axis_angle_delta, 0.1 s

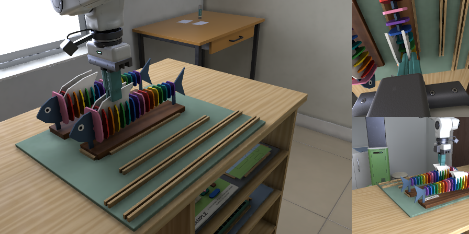R 719 410 942, 0 0 -100, -93 -37 0, 4. Camera 25 604 1259, 78 -40 -48, -47 -88 -2

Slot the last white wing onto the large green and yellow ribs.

position: 0.0 0.0 -0.8; rotation: -0.42 -0.90 -0.09 0.3; gripper: 0.0
